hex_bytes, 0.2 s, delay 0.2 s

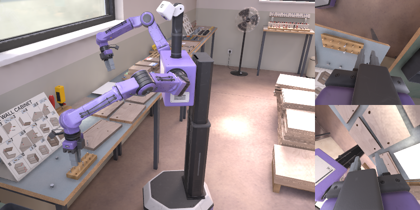R -311 579 1837, 30 89 -34, -58 45 68, 44. L -349 743 1008, 0 100 0, -24 0 -97, 19. Base. Camera 1663, 0 42 91, 100 -1 0

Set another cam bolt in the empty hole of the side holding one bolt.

8037FD80480080080087D8078077FC800800800CCB8008007CF
